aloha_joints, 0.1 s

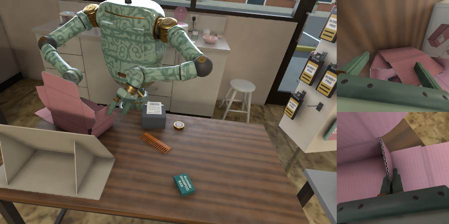R joints 69 29 -96 99 55 -84 -69, 516 -110 18, 51 -2 -86, -4 -100 0, 2. L joints 74 58 -96 129 53 -64 5, 435 172 96, 48 -29 -83, 85 -5 52, 109. Torso joints 338. Base. Camera 1089 694 686, -76 -30 -57, -42 90 8
[1.285, 1.020, -1.682, 2.245, 0.929, -1.116, 0.089, 0.99, 1.209, 0.499, -1.678, 1.723, 0.966, -1.472, -1.207, 0.02, 0.338, 0.000, 0.000, 0.000]

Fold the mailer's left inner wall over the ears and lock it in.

[1.286, 0.868, -1.680, 2.237, 0.952, -1.361, 0.279, 0.99, 1.193, 0.488, -1.687, 1.684, 0.959, -1.436, -1.227, 0.00, 0.338, 0.000, 0.000, 0.000]
